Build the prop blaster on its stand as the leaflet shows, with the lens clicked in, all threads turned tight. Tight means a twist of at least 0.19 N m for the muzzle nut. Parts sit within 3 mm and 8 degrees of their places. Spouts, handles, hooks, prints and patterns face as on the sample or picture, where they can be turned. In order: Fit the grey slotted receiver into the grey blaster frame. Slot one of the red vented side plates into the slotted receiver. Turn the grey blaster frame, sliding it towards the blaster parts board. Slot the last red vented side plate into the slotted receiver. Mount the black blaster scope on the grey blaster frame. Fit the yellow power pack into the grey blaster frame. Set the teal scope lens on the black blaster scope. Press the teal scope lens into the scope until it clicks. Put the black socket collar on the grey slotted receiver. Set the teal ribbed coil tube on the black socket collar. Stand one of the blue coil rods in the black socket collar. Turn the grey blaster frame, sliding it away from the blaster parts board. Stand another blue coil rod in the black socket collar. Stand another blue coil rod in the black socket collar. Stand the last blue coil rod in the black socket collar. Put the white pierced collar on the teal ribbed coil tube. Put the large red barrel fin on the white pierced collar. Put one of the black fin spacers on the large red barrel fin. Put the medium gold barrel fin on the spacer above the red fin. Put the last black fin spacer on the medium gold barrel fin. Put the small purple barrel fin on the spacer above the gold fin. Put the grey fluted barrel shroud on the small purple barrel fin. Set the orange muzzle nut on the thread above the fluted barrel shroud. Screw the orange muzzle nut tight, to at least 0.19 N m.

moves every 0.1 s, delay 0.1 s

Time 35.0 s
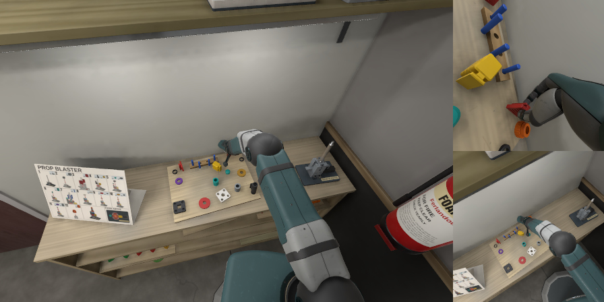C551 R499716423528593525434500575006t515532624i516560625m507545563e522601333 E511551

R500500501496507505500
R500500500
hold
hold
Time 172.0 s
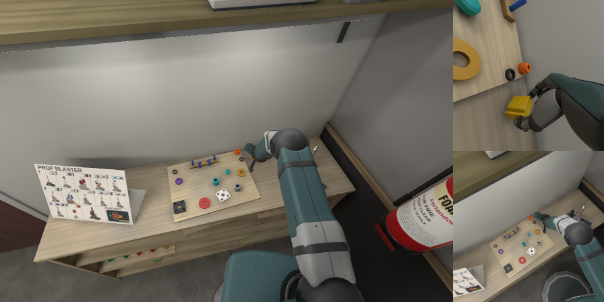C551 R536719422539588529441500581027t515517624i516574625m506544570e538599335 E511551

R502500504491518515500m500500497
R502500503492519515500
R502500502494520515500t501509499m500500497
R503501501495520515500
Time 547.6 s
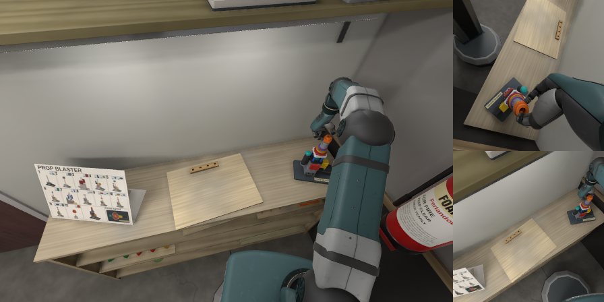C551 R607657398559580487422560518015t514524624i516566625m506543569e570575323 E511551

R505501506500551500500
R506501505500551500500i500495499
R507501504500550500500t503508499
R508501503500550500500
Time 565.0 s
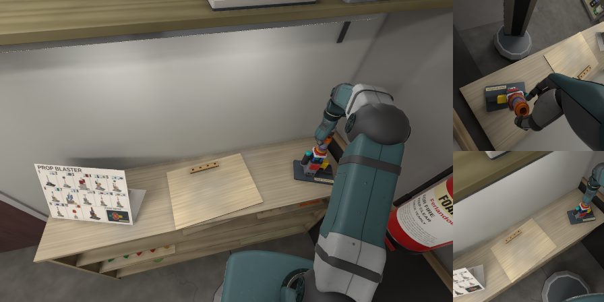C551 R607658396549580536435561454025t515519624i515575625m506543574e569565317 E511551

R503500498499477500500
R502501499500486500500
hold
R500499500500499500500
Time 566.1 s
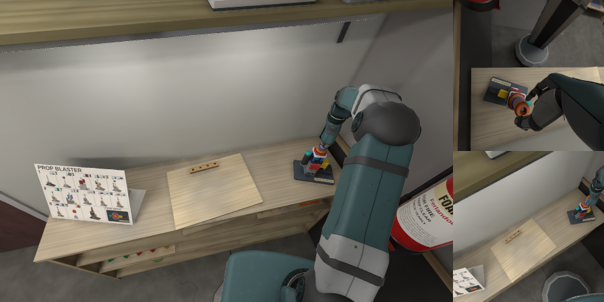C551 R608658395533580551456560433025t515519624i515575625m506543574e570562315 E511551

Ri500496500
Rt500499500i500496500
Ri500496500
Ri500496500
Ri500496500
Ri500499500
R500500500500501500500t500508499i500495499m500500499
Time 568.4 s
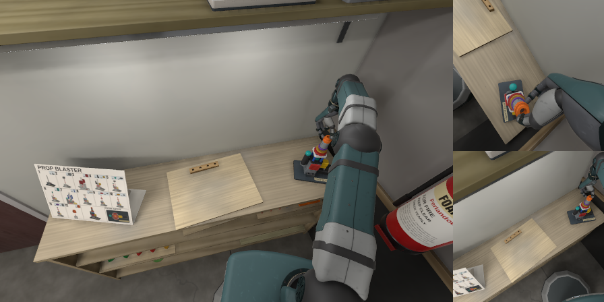C551 R608658399524580444468561573015t513524624i516565625m507543569e575589327 E511551

R509500499501551500500
R508501497500551500500
R507501496500551500500
R507501495500551500500
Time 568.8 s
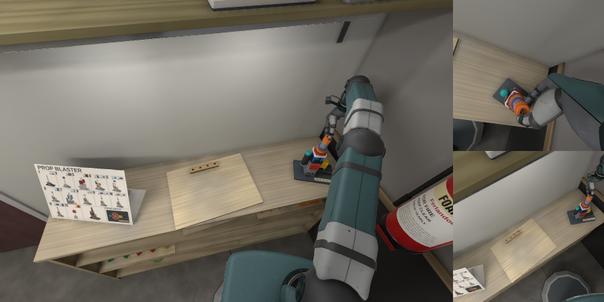C551 R610658399480580443526560575015t514524625i515566625m507543569e579591326 E511551

R505501493500550500500
R504501492500550500500
R502501492500551500500
R501501491500551500500
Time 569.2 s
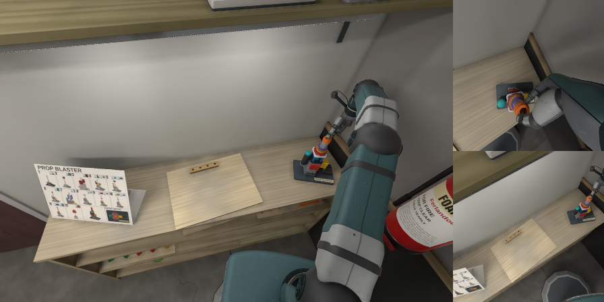C551 R612658398447580471570560538015t514524625i515566625m507543569e580582322 E511551

R499501491500551500500
R497501491500551500500
R496501492500550500500
R494501493500550500500
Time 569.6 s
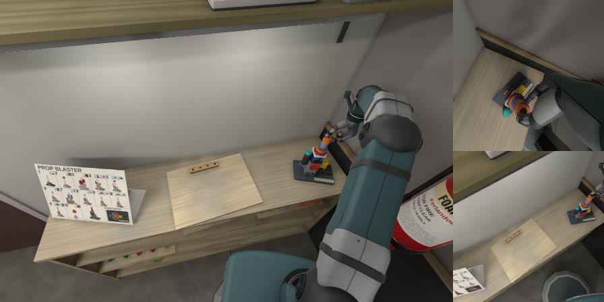C551 R612658396442580515577560479015t514525624i516566625m507543569e579571317 E511551

R493501493500551500500
R491501494500551500500t505506499i500493499
R490501496499550500500
R490501497499548500500
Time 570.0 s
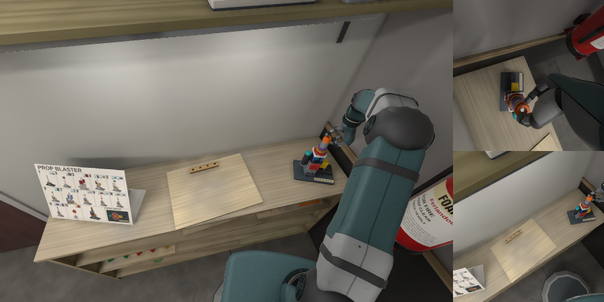C551 R611658395468580551543561433015t514525624i516566625m507543569e575563313 E511551

R490502499499543500500
R491501500499536500500
R493501501500526500500
R495501502500517500500
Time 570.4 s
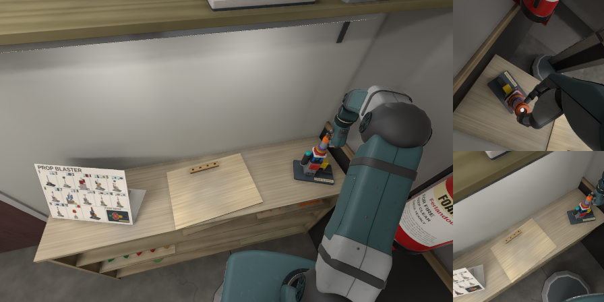C551 R610658394504580560495560420014t514525624i516565625m507543569e572561313 E511551

R496501502499509500500
hold
hold
hold
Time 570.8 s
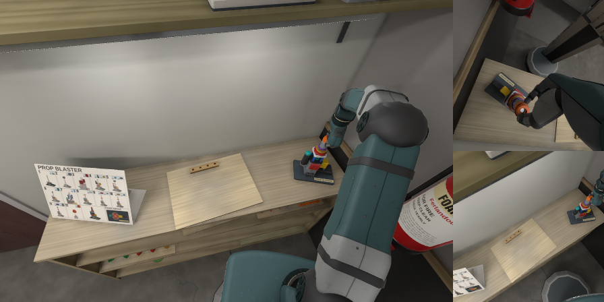C551 R609658394513580559482560422014t514525624i516565625m507543569e571561314 E511551

hold
Rt503503499i500497499
R498501502500498500500t499500500i500499500
R499501502502493499500t500498500i500502500
R500500501503486498500t501496500i500504500
R502499501504476497500t502490500i500511500m500500501
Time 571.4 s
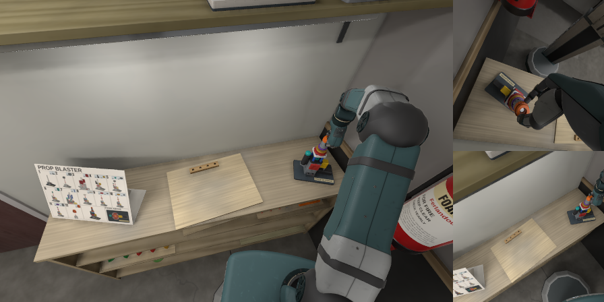C551 R609658394511579560486561422016t512524624i517566626m507543569e571561313 E511551

R504498501506466495500t502493500i499512500m500500503
R506497501507458493500i498512500m500500504
R507495501507453490500i499503500
R506494503506451488500i499499500
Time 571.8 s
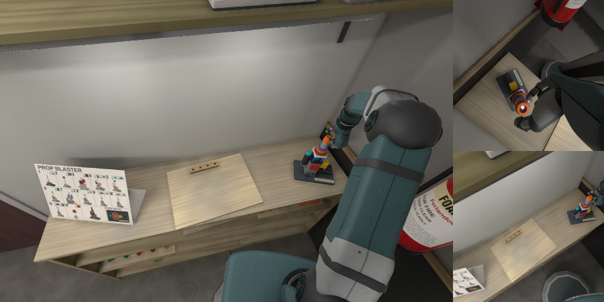C551 R610657395487575565525566429029t515516624i516578625m507543572e572557310 E511551

R504494504505450486500i500497500m500500501
R503495505504451484500t500501500
R502494505503451483500
R501495506502452481500
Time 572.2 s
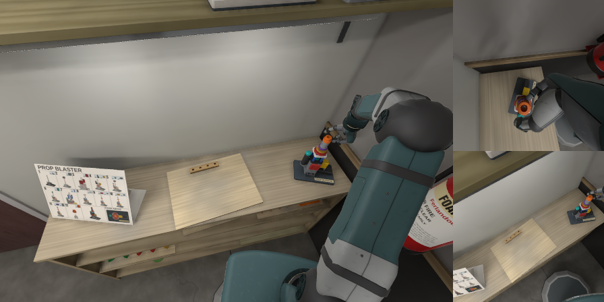C551 R611655396459576550576559473029t515516624i515577625m507543574e573555307 E511551

R499495506501453480500
R498496505500453478500
R496496505500454477500
R495497504499454476500
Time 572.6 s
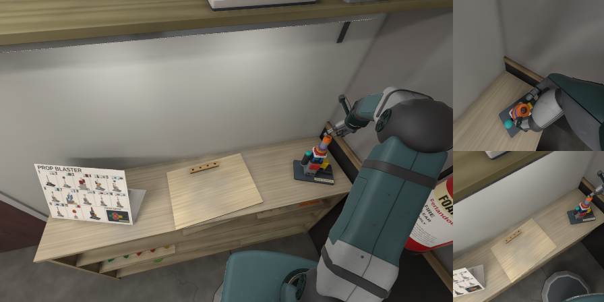C551 R611653397458588520588534534028t515517624i515577625m507543574e573554306 E511551

R494498503498455474500
R493499502498456473500
R493500501497457473500
R493501500497461473500
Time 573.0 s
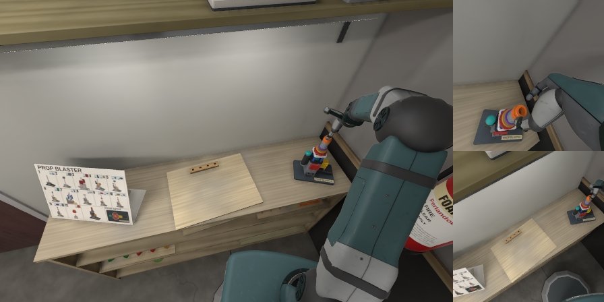C551 R610653398488599499555508583028t515517624i515577625m507543574e570552305 E511551

R494501500498467476500
R496501499498476482500
R497501499498484488500
R498501500499492494500
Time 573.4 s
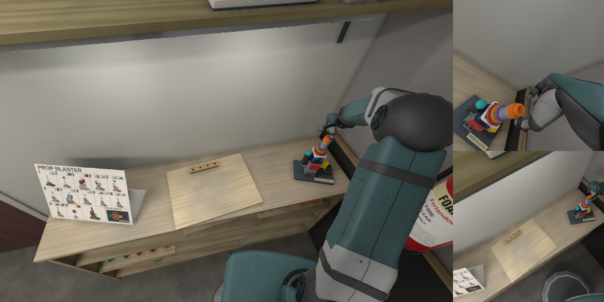C551 R609653398524597498511500599028t515517624i515577625m507543574e568550304 E511551

R499500500500497498500
R500500500
hold
hold
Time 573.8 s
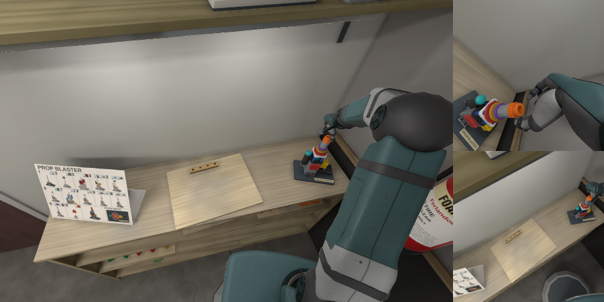C551 R609653398530595499503500600028t515517624i515577625m507543574e567550304 E511551

hold
Rt500499500i500501500m500500501
Rt500493501i501509501m499501511
Rt500483501i503519501m498515535
Rt500476500i505521500m498537546
Rt500478498i505518498m499557536
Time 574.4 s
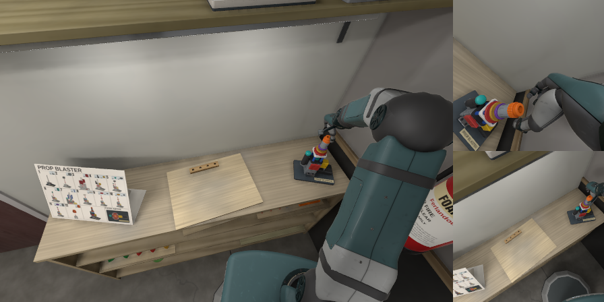C551 R609653398530595499504500600042t515509625i516587627m505545590e567550304 E511551

Ri503510497m500542515
Rm500525501
Rm500512499
hold
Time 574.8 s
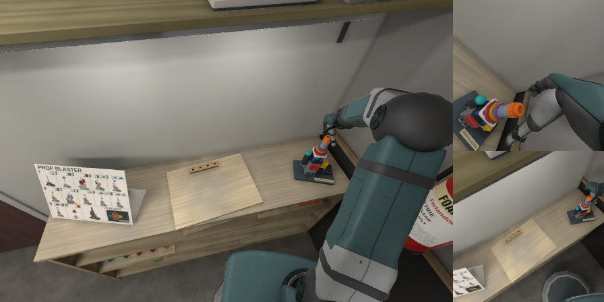C551 R609653398530595499504500600096t515488623i521602625m504599625e567550304 E511551

hold
hold
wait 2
R500504500t500506501i501500500m500496500
R500508500t500517501i500491500m500487500
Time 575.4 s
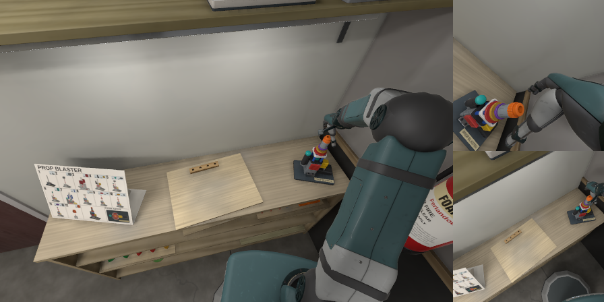C551 R609653398530595499504500600096t515488623i521601626m504606625e567550304 E511551

R500511500t500516501m500487500
R500511500t500513500i500492499m500488500
R499510500t500513500i500492499m500488500
R499509500t500514500i500490500m500488500
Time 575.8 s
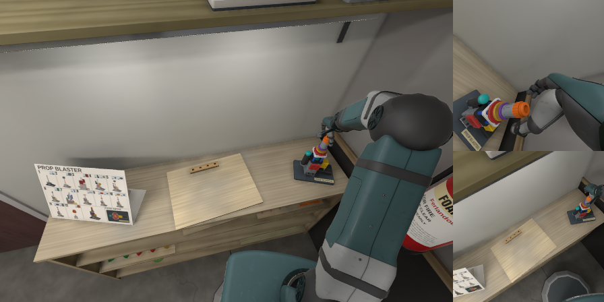C551 R609658398530595499504500600069t515506624i521590626m504591625e568552305 E511551

Rt500513500i500489500m500488500
Rt500510500i500488500m500488500
Rt500509500i500488500m500488500
R500500499t500508500i500487500m500489500
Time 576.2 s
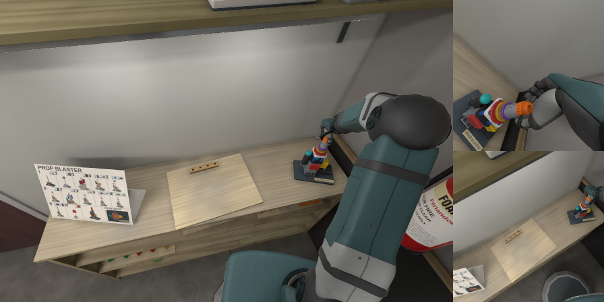C551 R609660398530595499504500600039t515521625i521576626m504575625e568553306 E511551

Rt500502499i500499499m500501500
Rt502515495i500494497m500500498
Rt503530489i500485494m500495497
Rt504538484i499479493m500490496
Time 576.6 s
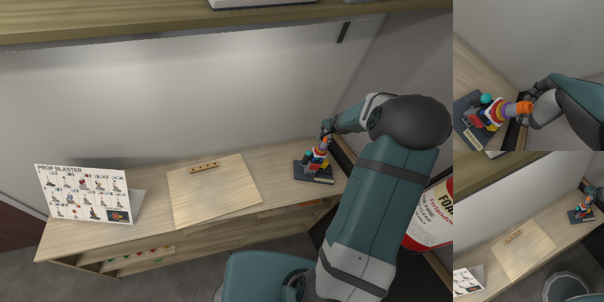C551 R609660397530595499504500600029t515525624i521568624m504570624e568553306 E511551

Rt504535485
R501499503t505538483i499476492m500488497
hold
Rt505539482i500476491
Rt504537484i499479492m501490497
Rt504533487i499482494m501493497
Rt503529490i499485495m500494498
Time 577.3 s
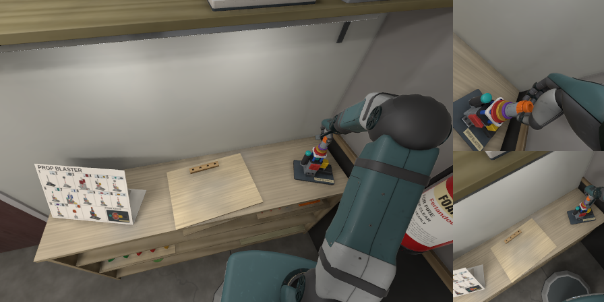C551 R609660397530595499504500600025t515526624i521566624m504566624e568553307 E511551

Rt502526491i500487496m500495498
Rt502523493i499489497m500496499
R501500502500501501500t502521494i499490497
R502500502501506504500
R503499502501511508500t502523493i500489497
R504499502502515512500t503529490i500486496m501494498
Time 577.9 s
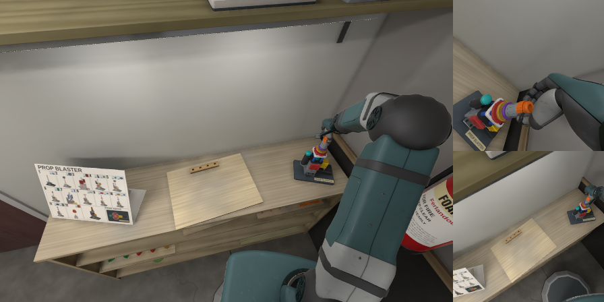C551 R609660397526597498509500600027t514525624i521566624m504567624e568553307 E511551

R505499501503518513500t505533488i499484494m501493497
R505499501503517512500
R505499501503514510500t508533488
R504499500502509506500t511533488i499486495
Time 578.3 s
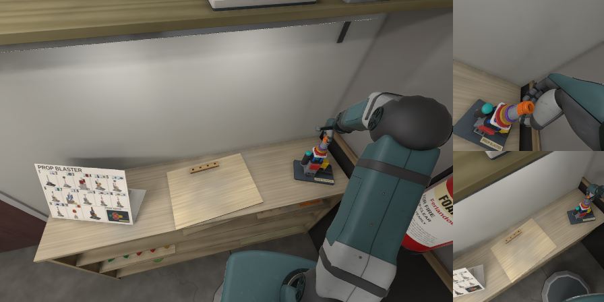C551 R609660398508600497531500595026t509525624i521564624m505567624e570553307 E511551

Rt512531489
Rt512530490i499487496
Rt513529490i498488496m499493498
R503500500500502501500i498489496
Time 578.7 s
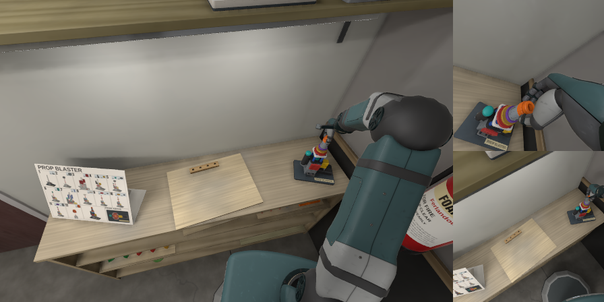C551 R609660397505600498536500593026t510525624i522564624m505568624e570553307 E511551

R504500500501506504500t513528491m499494499
R505500500503510506500t512527491
R505500499504512507500t512527491
R504500499504511507500
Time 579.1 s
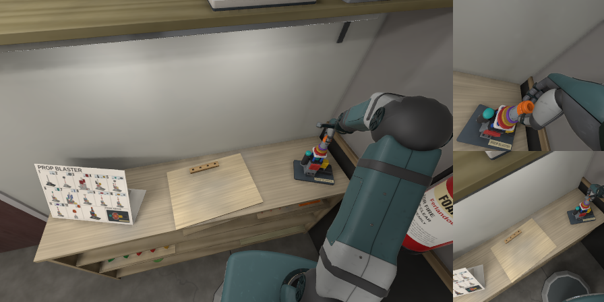C551 R609660398499600501544500590026t511525624i521565624m504567624e570553307 E511551

R504500500502508505500
Rt513528490
hold
hold
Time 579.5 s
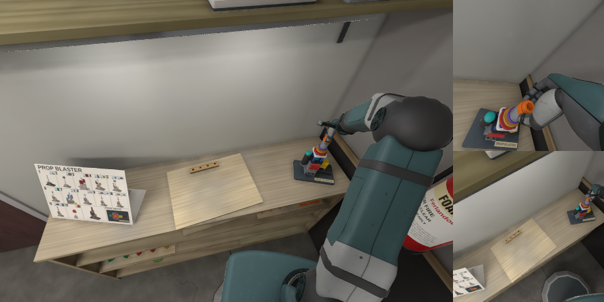C551 R609660398494600503551500586026t511526624i521565624m504567624e571553306 E511551

R504500499503506503500
R504500499505511506500t514529490i499487496
R504500499505513507500
R504500498505512507500
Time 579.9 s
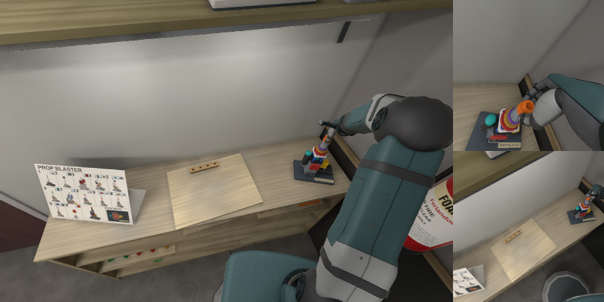C551 R609660397490599508558499581026t512526624i522566625m504567624e571553306 E511551

R504500499
R504500500501504502500t515527490i498486495
hold
R503500500t515526491
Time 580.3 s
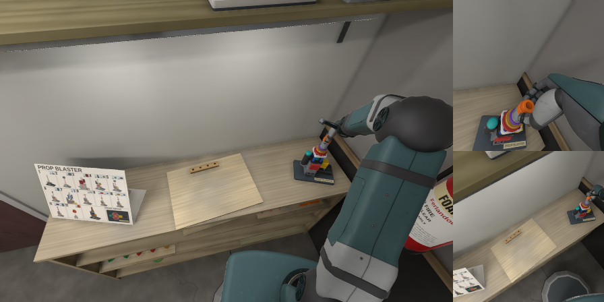C551 R609660397486598512564500577026t512526624i522566625m504568624e571553305 E511551

Rt512520494i498490497m500496499
Rt504507499i499497499m500498500
Rt500499500i500501500m500501500
Rt500497500i500503500m500503500
Rt501496499i500505500m500505500
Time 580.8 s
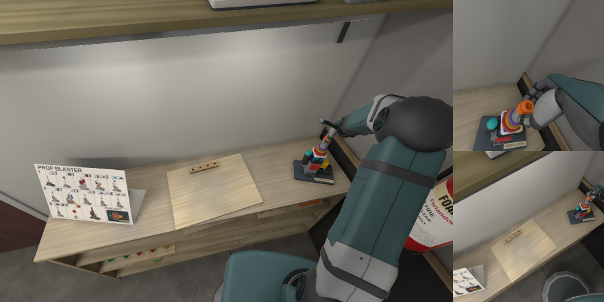C551 R609659397486598512565500576029t511524624i522567625m504569624e571553305 E511551

Rt503487500i500515500m500512501
Rt503487500i500511500m500509501
Rt502493500m500506501
Rt501499500
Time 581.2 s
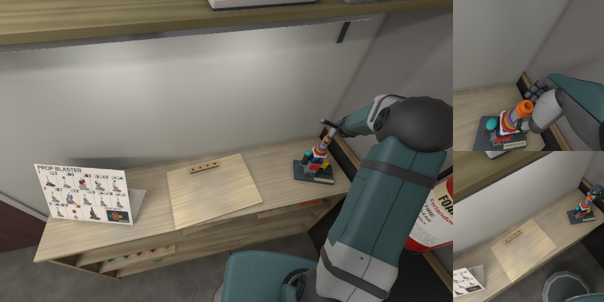C551 R610660397485598513565500576053t514512624i522580625m504579625e571553305 E511551

Rt501502500
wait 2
R500499500
R500493500
R500486499
R499478497
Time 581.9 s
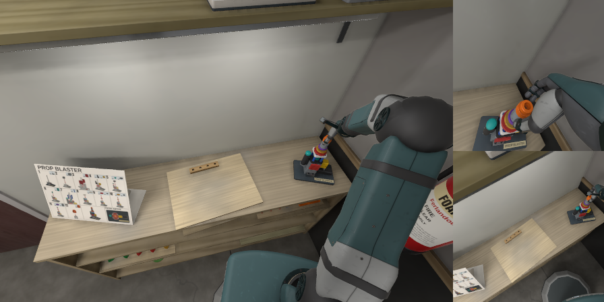C551 R610658397485598513565500576052t515513624i522580625m504580625e571552305 E511551

R497473494
R493475486
R490479477
R488483472
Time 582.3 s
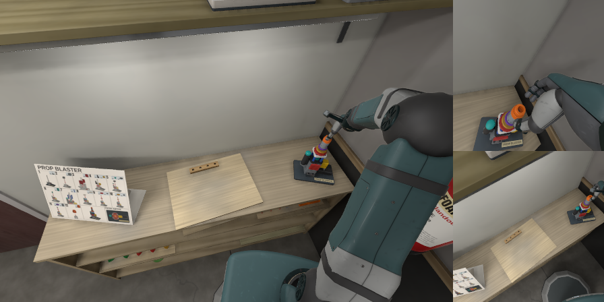C551 R608649394485598513565500576052t515513624i522580625m504580625e568546299 E511551

R487487471
R489492477
R493495485
R497498494
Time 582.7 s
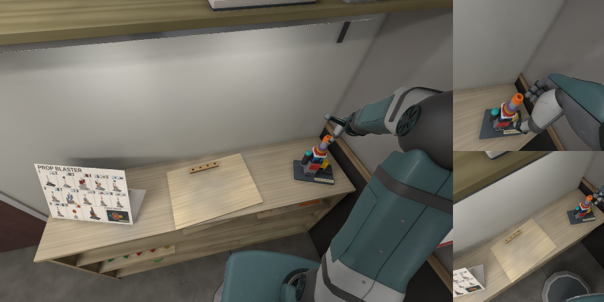C551 R603643383486598513566499575052t515513624i522580625m504580625e563539289 E511551

R499499499
R500500500
hold
hold
